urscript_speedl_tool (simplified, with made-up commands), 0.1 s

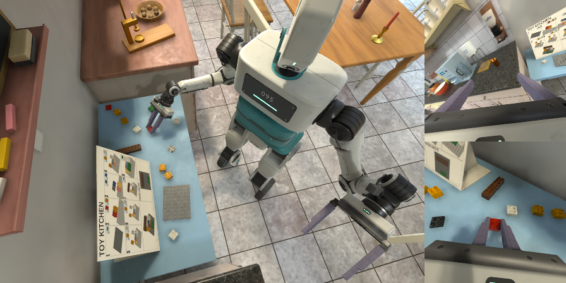R -303 1053 608, -52 71 -48, -68 0 73, 30. L 329 671 9, -72 37 -59, -43 43 79, 128. Base. Camera 1078, 3 89 45, 100 -3 0

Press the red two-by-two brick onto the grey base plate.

right: speedl(in_tool([0.000, 0.000, 0.000, 0.00, 0.00, 0.00]), a=5)
right: rq_move(215)
left: speedl(in_tool([0.000, 0.000, 0.000, 0.00, 0.00, 0.00]), a=5)
left: rq_move(0)
set_base([0.000, 0.000, 0.00])
